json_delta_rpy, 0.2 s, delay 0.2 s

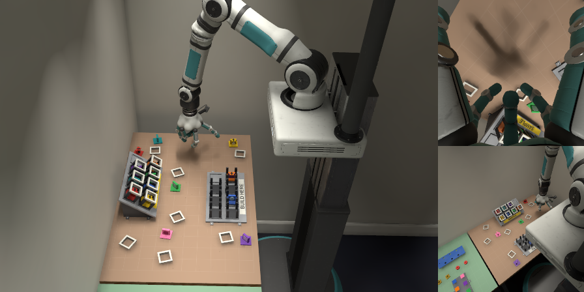R 454 -207 946, 0 1 -100, 12 99 1, 94, tips 0 -119 127, 111 -36 129, 15 21 146, 12 -17 93, -25 -8 146. Base. Camera 361 1300 2219, -1 -76 -65, -100 0 3

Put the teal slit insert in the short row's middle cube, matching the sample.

{"arm": {"position": {"x": 43.8, "y": -31.8, "z": -2.6}, "rotation": {"roll": -0.1, "pitch": 0.0, "yaw": -11.0}}}
